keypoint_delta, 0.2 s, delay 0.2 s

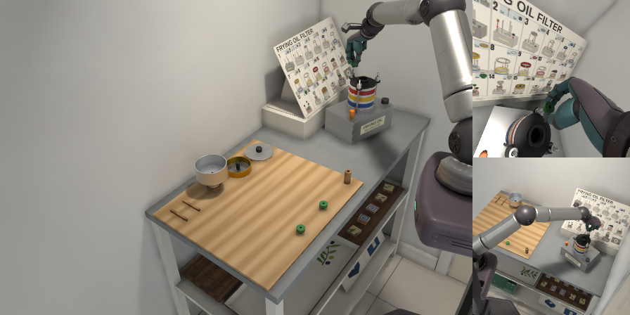R 399 631 1441, 0 100 0, -21 0 98, 19, tips 14 28 124, 24 61 126, 6 62 125, -10 43 56, -22 41 51. Base. Camera 1769, -5 59 81, 100 8 0

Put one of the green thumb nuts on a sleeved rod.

R500513500497500514503500486t501512497i498492498m499496498r500500500l500500500 B500500500
